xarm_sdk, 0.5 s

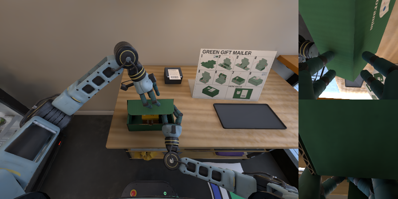R 448 -106 929, 97 -6 25, 6 100 3, 0, tips 18 -8 130, 19 5 131, -19 4 129, -19 -9 129. L 447 -20 1001, -5 -42 -91, 100 -2 -4, 44, tips 18 30 131, 19 -30 131, -19 -30 131, -19 30 131. Base. Head 0 50. Camera 129 0 1381, 64 0 -77, 0 -100 0
right.set_servo_cartesian([448.1, -105.6, 928.9, 5.8, 75.2, 2.4])
right.set_gripper_position(0)
right.move_thumb(18.4, -7.8, 130.2)
right.move_index(18.6, 5.0, 130.8)
right.move_middle(-18.6, 3.9, 128.7)
right.move_ring(-18.6, -8.9, 129.4)
left.set_servo_cartesian([446.8, -20.2, 1000.5, -177.3, 24.8, 90.2])
left.set_gripper_position(334)
left.move_thumb(18.5, 30.0, 130.9)
left.move_index(18.6, -30.1, 130.8)
left.move_middle(-18.6, -29.8, 130.6)
left.move_ring(-18.6, 30.0, 131.0)
base.move(0.0, 0.0, 0.0)
head.move(0.0, 50.0)

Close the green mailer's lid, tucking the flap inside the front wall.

right.set_servo_cartesian([448.7, -106.0, 928.4, 7.3, 75.3, 3.8])
right.move_thumb(18.4, 5.2, 123.2)
right.move_index(18.6, -12.1, 121.8)
right.move_middle(-18.6, -13.0, 118.7)
right.move_ring(-18.6, 4.1, 123.4)
left.set_servo_cartesian([446.7, -20.2, 992.1, -177.5, 25.1, 90.3])
left.set_gripper_position(338)
left.move_thumb(18.4, 29.9, 130.9)
left.move_index(18.6, -30.5, 130.7)
left.move_middle(-18.6, -29.4, 130.7)
base.move(0.0, -0.1, 0.0)
head.move(0.0, 49.9)
